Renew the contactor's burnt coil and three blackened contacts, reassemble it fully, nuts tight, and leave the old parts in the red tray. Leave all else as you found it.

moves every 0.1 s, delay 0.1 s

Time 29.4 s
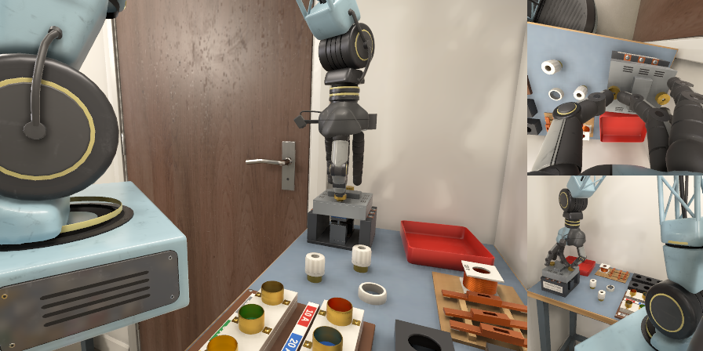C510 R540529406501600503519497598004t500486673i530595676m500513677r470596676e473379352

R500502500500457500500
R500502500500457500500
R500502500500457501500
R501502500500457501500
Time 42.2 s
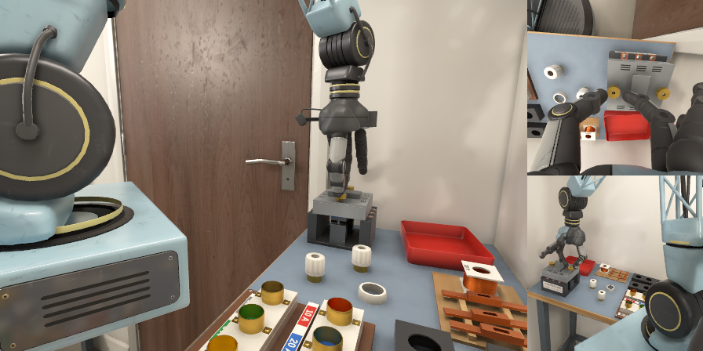C510 R540527406502600502557497582025t500475676i530624657m500523678r470624657e472379351

R500500500500542500500
R500500500500542500500
R500500499500541500500
R500500500500541500500
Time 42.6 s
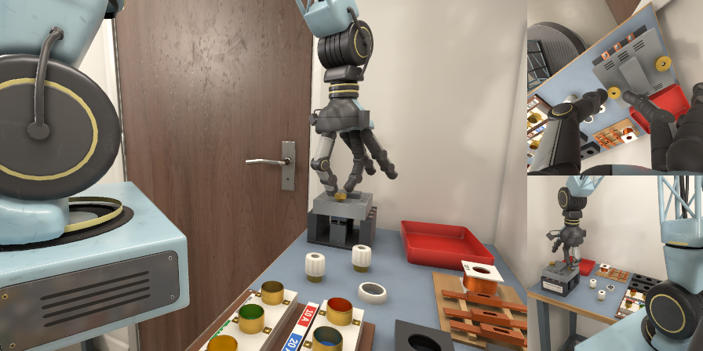C510 R540527406502600501594497533025t500475676i530624657m500523678r470624657e471379354

R500500500500542500500
R500500500500542500500
R500500499500542500500
R500500499500542500500
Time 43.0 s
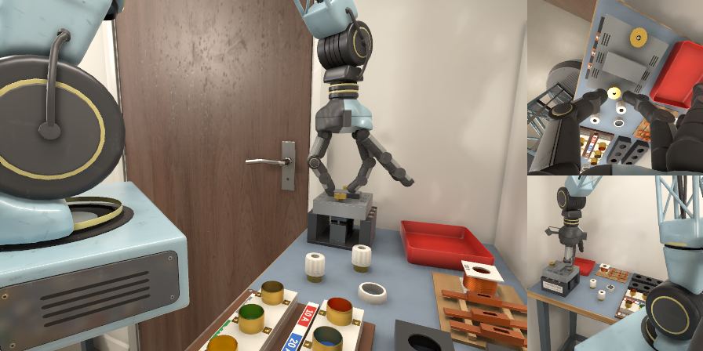C510 R540527405502600499593498464025t500475676i530624657m500523678r470624657e469379356

R499500500500542500500
R499501500499543500500
R500502500499543500500
R500502500500544500500
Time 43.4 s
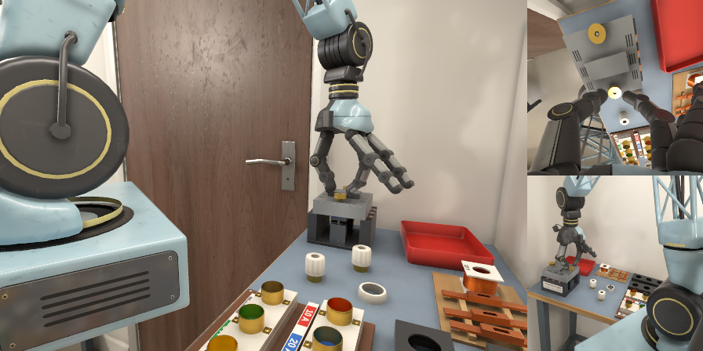C510 R540528405501600498560497420025t500475676i530624657m500523678r470624657e469379360

R500502500500544500500
R499501500500544500500
R500501500500539500500t500505500m500496500
R500502499500530500500t500506500m500495500
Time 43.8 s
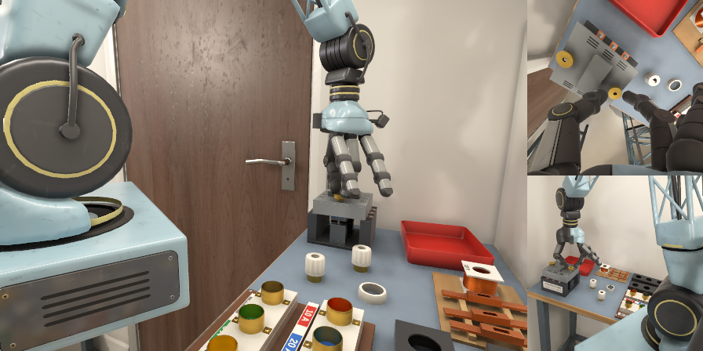C510 R540528405499600498495498400021t500477676i530624657m500521678r470624657e468380363

R500502499500519500500t500506500m500494500
Rm500494500
Rt500503499m500496499
R500501500t500506497i500496503m500492496r500498502
